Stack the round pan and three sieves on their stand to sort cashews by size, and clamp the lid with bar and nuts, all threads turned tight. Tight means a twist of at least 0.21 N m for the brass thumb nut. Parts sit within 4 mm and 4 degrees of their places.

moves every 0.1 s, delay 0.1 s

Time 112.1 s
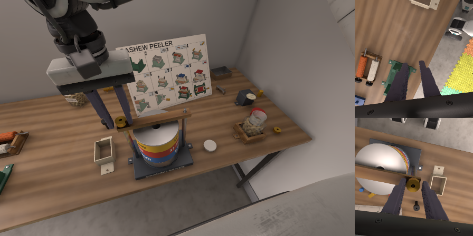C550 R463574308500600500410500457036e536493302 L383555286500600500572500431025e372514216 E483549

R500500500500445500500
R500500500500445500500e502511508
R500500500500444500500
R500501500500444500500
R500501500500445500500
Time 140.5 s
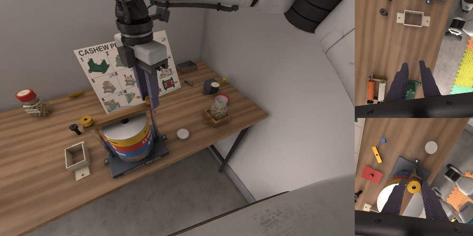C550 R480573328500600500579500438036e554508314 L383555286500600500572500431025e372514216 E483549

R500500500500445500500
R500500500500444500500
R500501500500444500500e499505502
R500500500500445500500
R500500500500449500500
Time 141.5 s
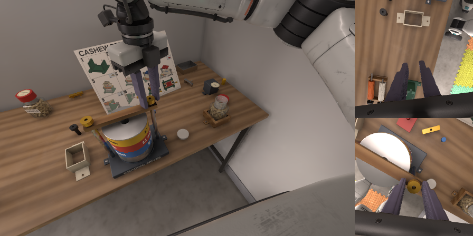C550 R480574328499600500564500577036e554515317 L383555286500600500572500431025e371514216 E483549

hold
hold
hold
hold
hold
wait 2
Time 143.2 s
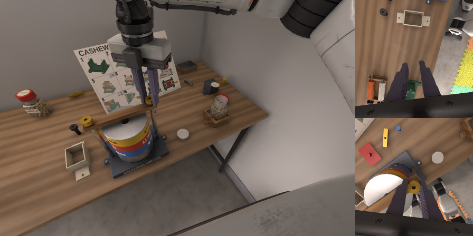C550 R480574328500600500592500461026e554511315 L383555286500600500572500431025e371514216 E483549

R500500500500555500500
R500500500500555500500
R500500500500556500500
R500500500500556500500e498488495
R500500500500555499500
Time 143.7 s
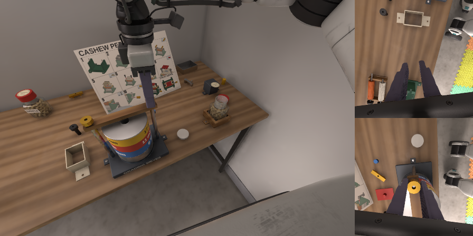C550 R480574328499600500522500403026e554506313 L383555286500600500572500431025e372514216 E483549

R500500500500555499500
R500500500500556500500
R500500500500556500500
R500500500500555499500e495487492
R500500500500555500500
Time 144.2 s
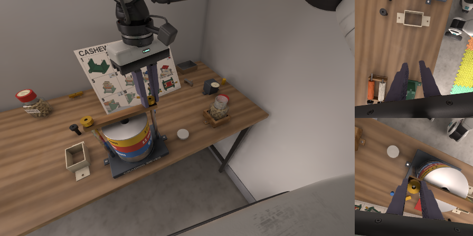C550 R480574328500600500420500440026e553500311 L383555286500600500572500431025e371514216 E483549

R500500500500556500500
R500500500500556499500
R500500500500555499500
R500500500500555499500e493486489
R500499500500556499500
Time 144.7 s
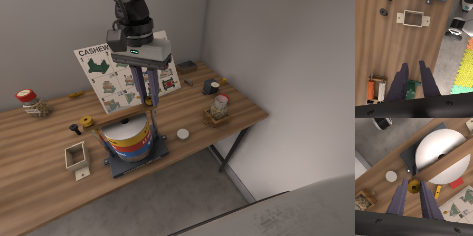C550 R480574328500600500408500539026e551494306 L383555286500600500572500431025e371514216 E483549

R500499500500556499500
R500499500500555499500
R500499500500551500510
R500499500500532500500
R500499500500512499500
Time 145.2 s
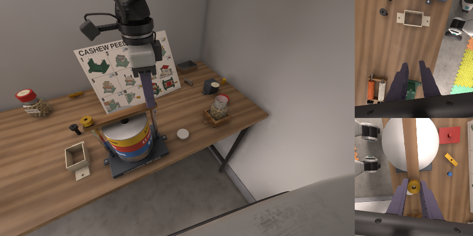C550 R480574328499600500481500598026e547486300 L383555286500600500572500431025e372514216 E483549

hold
hold
hold
hold
hold
R500501500499477500500
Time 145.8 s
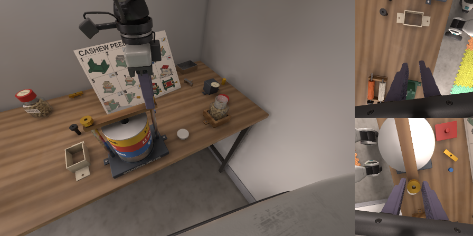C550 R480573328500600500485500599036e546486300 L383555286500600500572500431025e372514216 E483549

R500500500499453500500
R500500500500445501500
R500500500500445501500e507510509
R500500500500445500500
R500500500500445500500
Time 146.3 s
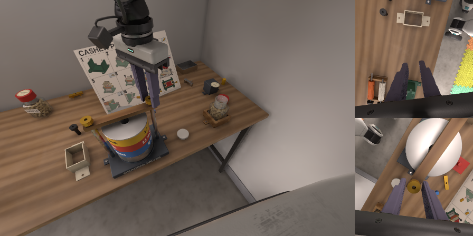C550 R480573328500600500415500553036e549491304 L383555286500600500572500431025e371514216 E483549

R500500500500444500500
R500500500500444500500
R500500500500445500500
R500500501500445501500e504510506
R500501500500445501500
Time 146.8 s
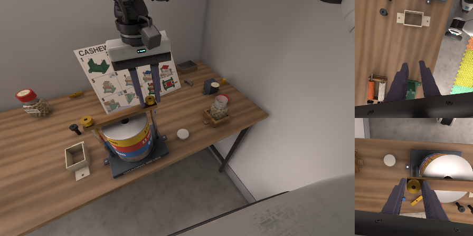C550 R480573328500600500412500453036e552498309 L383555286500600500572500431025e372514216 E483549

R500500500500445500500
R500500500500444500500
R500500500500444500500
R500500500500445500500e501508504
R500500500500445500500
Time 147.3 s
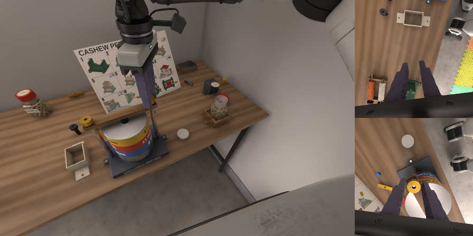C550 R480573328500600500496500400036e553504312 L383555286500600500572500431025e372514216 E483549

R500500500500444500500
R500501500500444500500
R500501500500445500500
R500500500500445500500e499507503
R500500500500445500500
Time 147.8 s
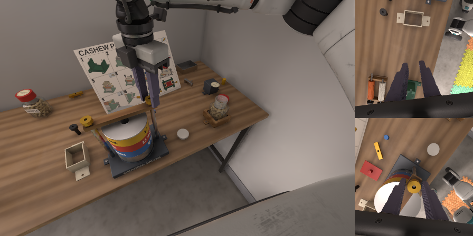C550 R480574328499600500584501446036e554509315 L383555286500600500572500431025e372514216 E483549

R500500500500445500500
R500500500500444499500
R500500500500444500500e498506502
R500500499500445500500
R501500500500449500500
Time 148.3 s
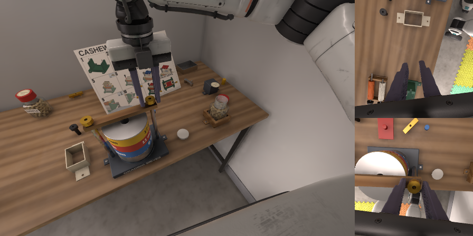C550 R480574328500600500589500546036e554514316 L383555286500600500572500431025e372514216 E483549

R500500500500467500500
hold
hold
R500500500500500500464
hold
